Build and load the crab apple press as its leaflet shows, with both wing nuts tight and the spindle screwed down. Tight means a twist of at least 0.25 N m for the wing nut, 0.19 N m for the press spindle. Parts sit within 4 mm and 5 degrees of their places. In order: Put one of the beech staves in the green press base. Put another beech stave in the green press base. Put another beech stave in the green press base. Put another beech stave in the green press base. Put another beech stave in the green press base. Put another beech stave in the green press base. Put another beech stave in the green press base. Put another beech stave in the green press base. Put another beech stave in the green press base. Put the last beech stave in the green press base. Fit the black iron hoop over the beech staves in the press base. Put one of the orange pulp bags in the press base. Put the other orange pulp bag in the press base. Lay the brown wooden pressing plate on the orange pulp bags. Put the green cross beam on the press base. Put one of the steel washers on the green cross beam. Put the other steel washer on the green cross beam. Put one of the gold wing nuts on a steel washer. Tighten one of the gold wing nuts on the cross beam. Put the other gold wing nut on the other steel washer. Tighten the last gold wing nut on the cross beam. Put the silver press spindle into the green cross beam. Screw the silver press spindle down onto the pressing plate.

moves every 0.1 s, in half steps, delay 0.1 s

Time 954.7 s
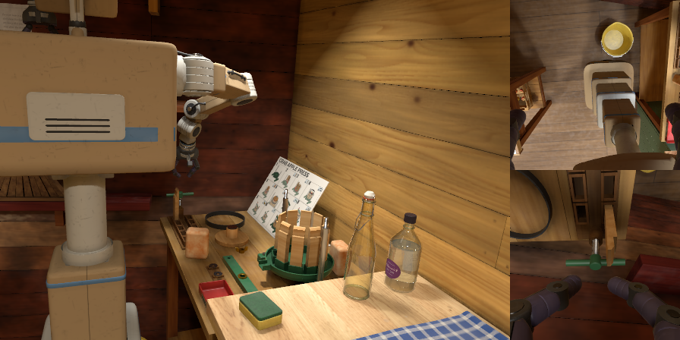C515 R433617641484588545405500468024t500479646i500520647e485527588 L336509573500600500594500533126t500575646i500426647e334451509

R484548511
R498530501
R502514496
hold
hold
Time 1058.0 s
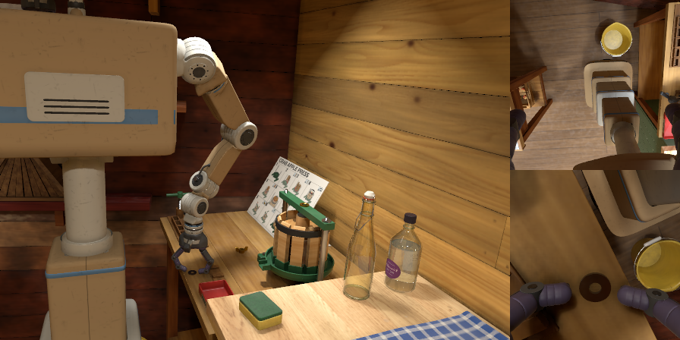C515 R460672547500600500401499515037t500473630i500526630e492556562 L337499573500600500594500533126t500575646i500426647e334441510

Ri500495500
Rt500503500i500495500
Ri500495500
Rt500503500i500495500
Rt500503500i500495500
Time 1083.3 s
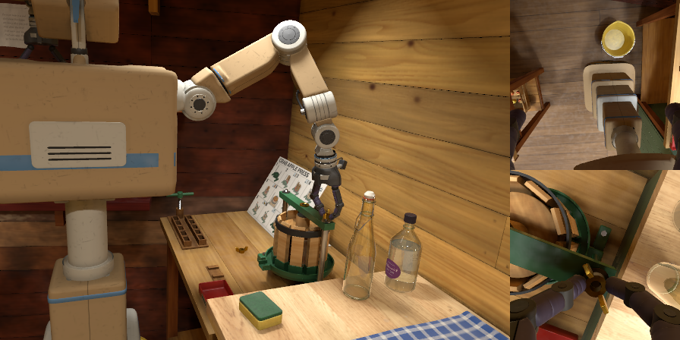C515 R558602516516598512559500420016t500484646i500517646e522488530 L336524573500600500594500533126t500575646i500426647e334466510

R498498497500540500500
R499498498500540500500
R499496498500540500500
R499496498500540500500
R499498498502540499500
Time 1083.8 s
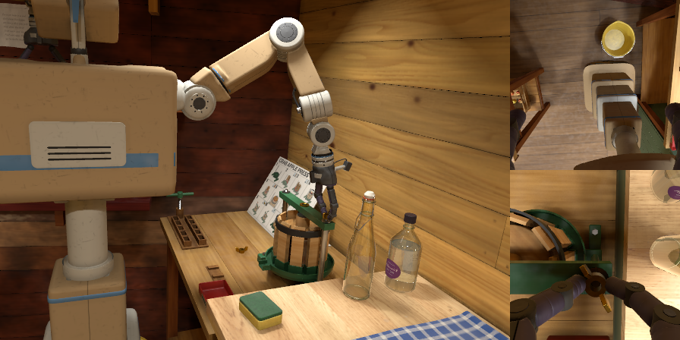C515 R558602516519598506526500403016t500484646i500517646e521486532 L336524573500600500594500533126t500575646i500426647e334466509

R499498498502540499500
R499496498500540500500
R499496498500538500500
R499498498500538500500
R499498498500536500500
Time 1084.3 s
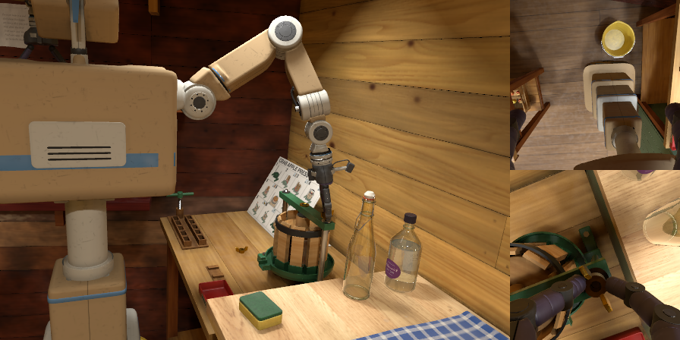C515 R558602516520598499489501401016t500484646i500517647e520485534 L337524573500600500594500533126t500575646i500426647e334466509

R498496497500522500500
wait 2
Rt500502499i500496499
Rt500501500i500499500
Rt500499500i500501500
Rt500497500i500504500
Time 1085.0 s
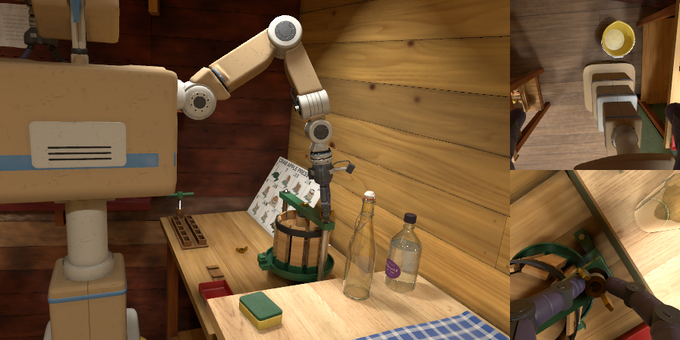C515 R558602516520598496476501403018t500482647i500518647e519485535 L336524573500600500594500533126t500575646i500426647e333466509

R499498498t500494500i500506500
Rt500487500i500512500
hold
Rt500494500i500506500
hold
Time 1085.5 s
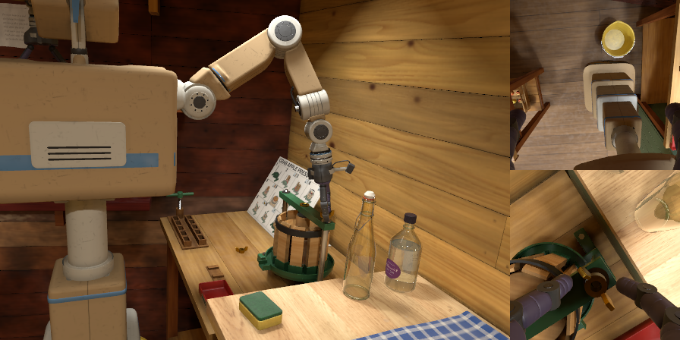C515 R558602516520598496476501403043t500469647i500529647e519485535 L337524573500600500594500533126t500575646i500426647e334466509

hold
R499496498
R499492506
R497488514
R486490515502500503500
R474494515502500506500
R477496523502500506500
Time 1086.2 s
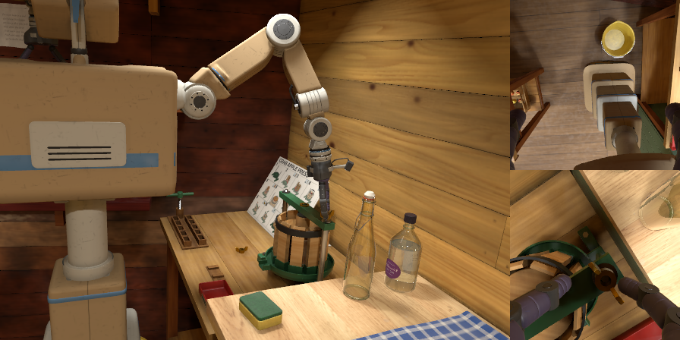C515 R556601519519598497476501403044t500469647i500530647e517483536 L336524573500600500594500533126t500575646i500426647e334466509

R487498534502500506500t500500499
R503498537503500508500i500498499
R517498532503500508500i500496499
R529498521502500506500
R538496510502500506500i500493498
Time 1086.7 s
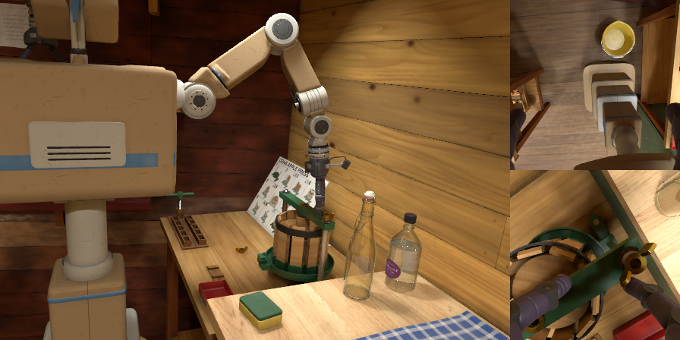C515 R556601528512599498476501403048t500469646i500534647e518484538 L336524573500600500594500533126t500575646i500426647e334466510

R539498493502500506500
R536498478502500506500i500494499
R528498466502498506500
R518498459503498505500
R502500454502498506500i500501501
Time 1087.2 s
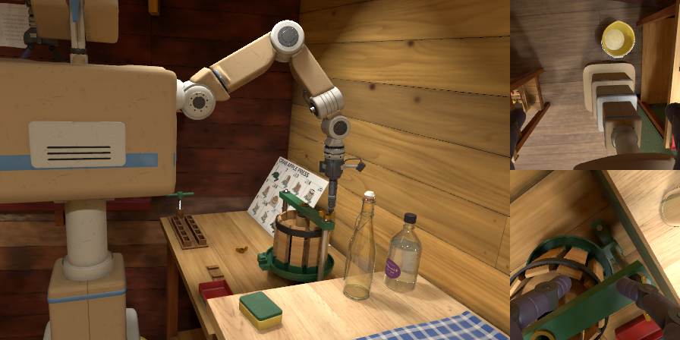C515 R565601525506600499476500403038t500469646i500524645e522489533 L336524573500600500594500533126t500575646i500426647e334466509

R485500457502500506500i500505502
R469498466502500506500i500507502
R459498480502500506500i500508502
R457498498i500508501
R460498513i500507501
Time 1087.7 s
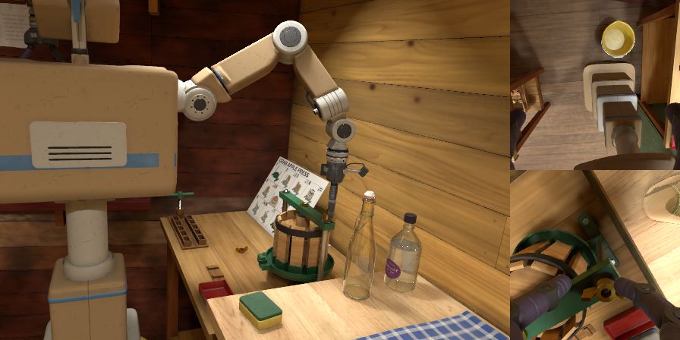C515 R559601518500600501476501403041t500469646i500528647e522487531 L337524573500600500594500533126t500575646i500426647e333466509

R472498527
R485498535
R501498536i500498499
R513496532i500496499
R526498523i500493499
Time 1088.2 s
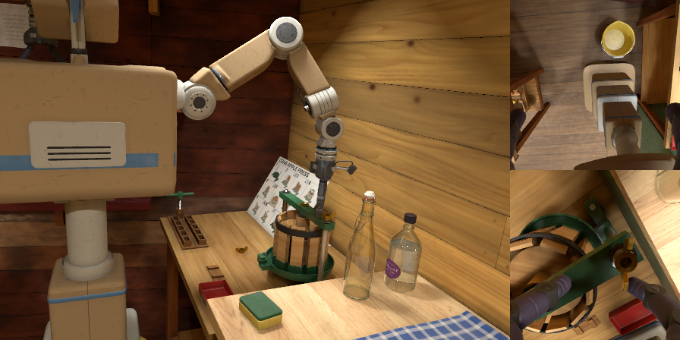C515 R555601526500600500476500403051t500469646i500537647e520486535 L336524573500600500594500533126t500575646i500426647e334466510

R535498512i500492499
R539496497i500491499
R537498484i500492499
R530498469i500493499
R519498460
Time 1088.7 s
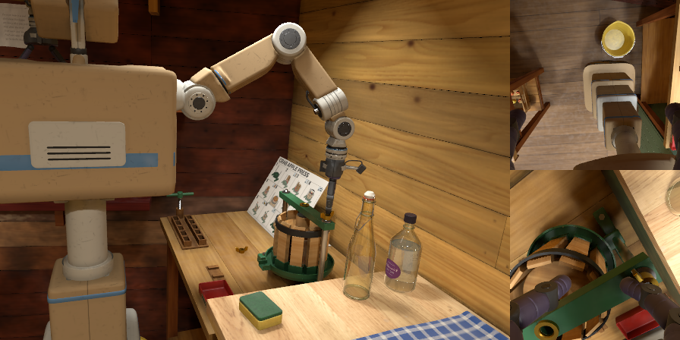C515 R564601527499600501476501403042t500469646i500528646e523490533 L336524573500600500594500533126t500575646i500426647e334466509

R502500454
R486500456i500504501
R470498464i500507502
R460498477i500508502
R457498494i500509502
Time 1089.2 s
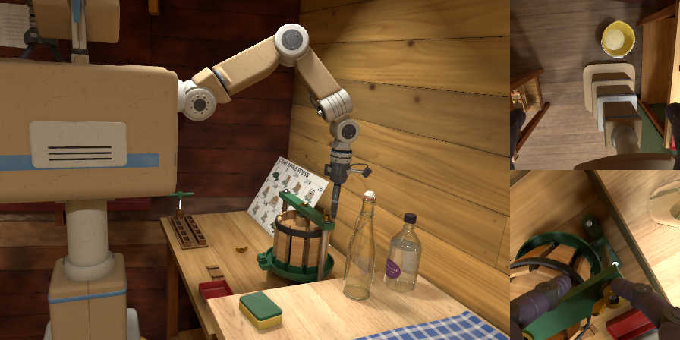C515 R562602518500600501476501403038t500469646i500525646e523489531 L337524573500600500594500533126t500575646i500426647e333466509

R461496510i500507501
R470496523i500505500
R481498533
R496498537
R510498535i500496499
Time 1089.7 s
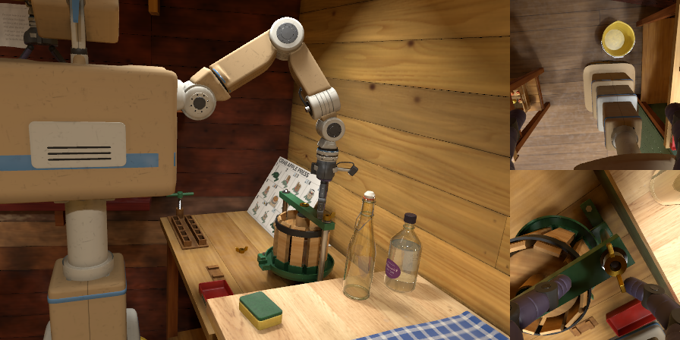C515 R554602523500600500476500403050t500469646i500536647e520486535 L336524573500600500594500533126t500575646i500426647e334466510

R524498527i500494499
R533498516i500492499
R537498501i500491499
R539498485i500491499
R532496473
